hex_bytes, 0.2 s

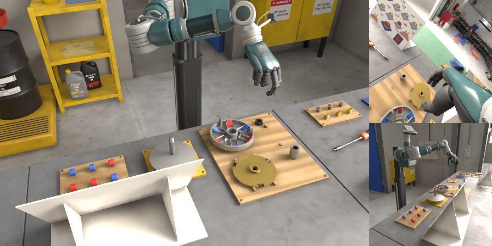R 230 532 853, 0 100 1, 54 1 -84, 45, tips 15 16 124, 24 76 125, 6 77 125, -10 41 66, -21 39 59. Base. Camera 1670, -2 62 79, 100 3 0

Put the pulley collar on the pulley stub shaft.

9569629A87F97F77498577F278C80C80A84580080084080D80D80081A7FF801821800800800
